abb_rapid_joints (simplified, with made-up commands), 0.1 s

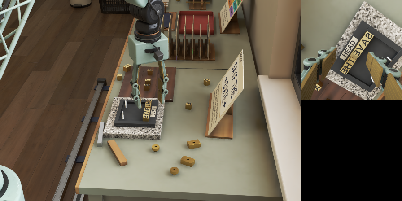R joints 37 31 116 0 33 113, 567 -408 81, 1 0 -100, -49 87 -1, 75. Torso joints 54. Base. Camera -830 -664 923, 84 15 -51, 17 -99 -2
MoveAbsJ [37.3,31.1,115.5,0.5,32.8,112.7], v10, fine, tool0;
g_MoveTo 75.1;
Set_torso [53.9];
Set_base [0.0,0.0,0.0];

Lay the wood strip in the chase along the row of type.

MoveAbsJ [39.7,29.5,119.0,0.1,31.2,93.1], v300, fine, tool0;
g_MoveTo 107.8;
Set_base [0.0,0.1,0.0];
